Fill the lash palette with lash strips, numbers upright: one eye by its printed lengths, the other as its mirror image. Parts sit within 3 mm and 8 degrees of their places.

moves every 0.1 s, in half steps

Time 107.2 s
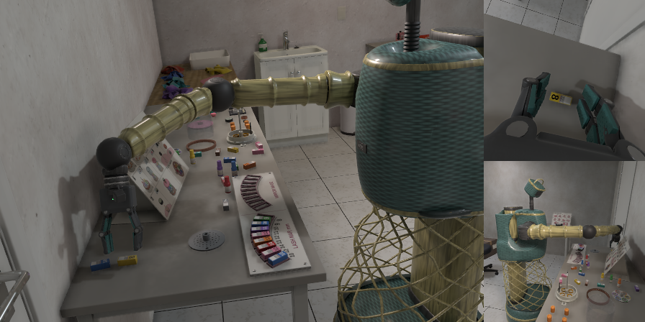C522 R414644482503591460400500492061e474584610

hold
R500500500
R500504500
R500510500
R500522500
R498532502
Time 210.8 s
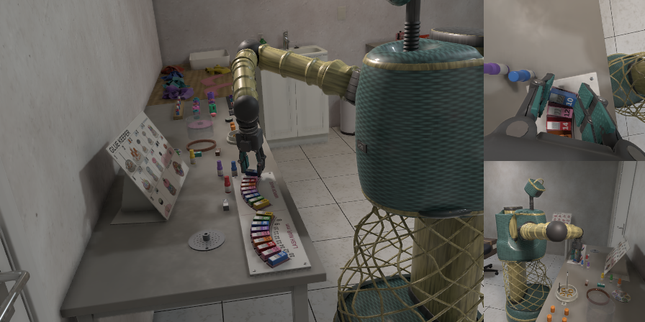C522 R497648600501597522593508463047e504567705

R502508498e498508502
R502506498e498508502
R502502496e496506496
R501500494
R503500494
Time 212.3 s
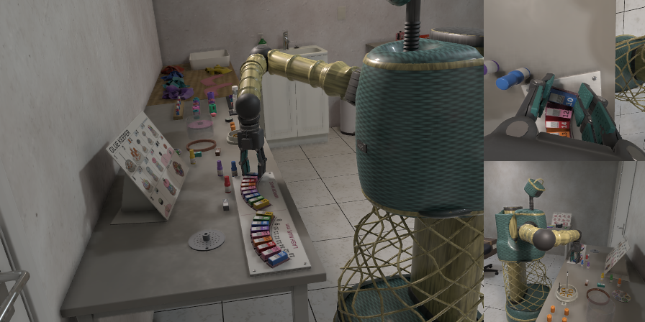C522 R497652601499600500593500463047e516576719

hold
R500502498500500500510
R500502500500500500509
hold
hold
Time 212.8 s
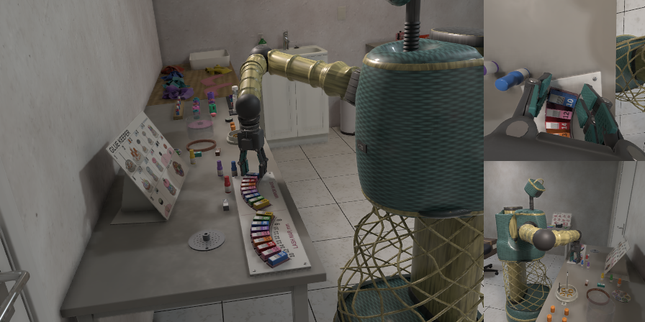C522 R497652601499600500593500463056e516576720

hold
R500498498
R500496498
R500486500
R500468504500500500509
R499440510
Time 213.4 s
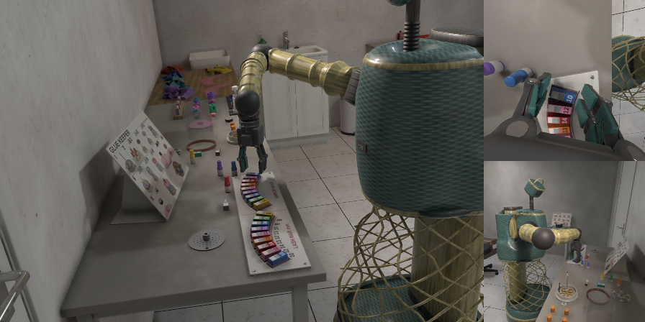C522 R497647602500600500593500463063e517575720

R498416518
R497402526e535480524
R497400530e535486522
R497412530e532486521
R497428525
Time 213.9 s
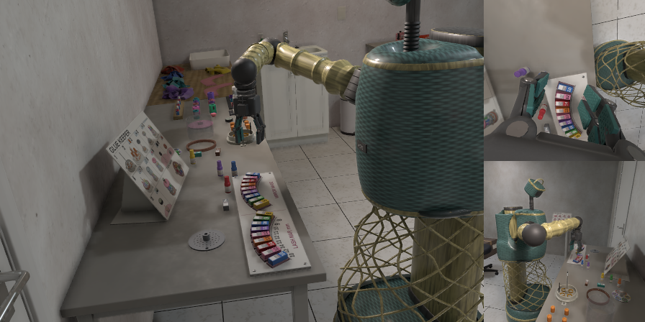C522 R496622609499600499593500463065e526570726

R498454514
R499480506
R500494502
R500496500
hold
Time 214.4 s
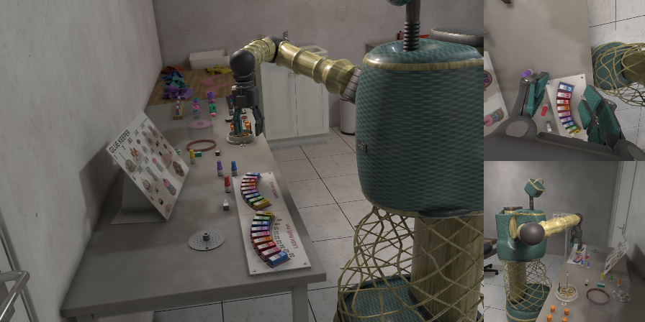C522 R496617611500600500593500463065e528568728

hold
hold
hold
hold
hold
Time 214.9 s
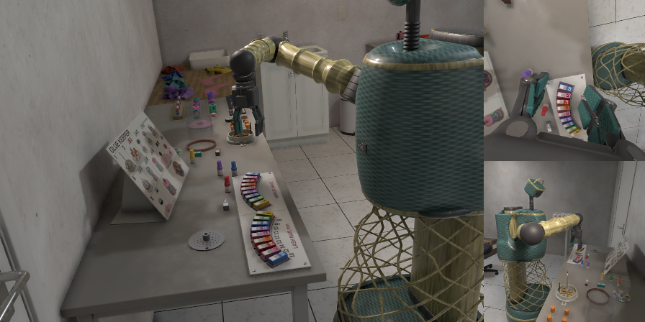C522 R496617611500600500593500463065e528568728

hold
hold
hold
hold
hold
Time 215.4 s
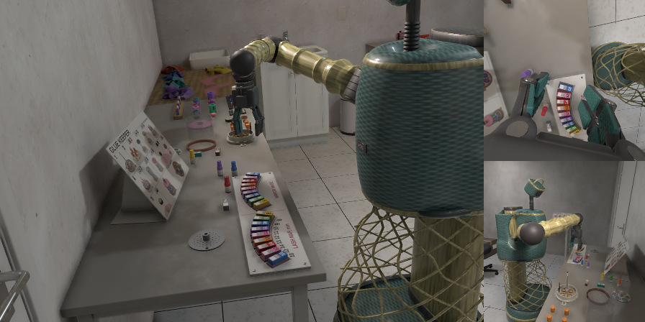C522 R496617611500600500593500463065e528568728

done
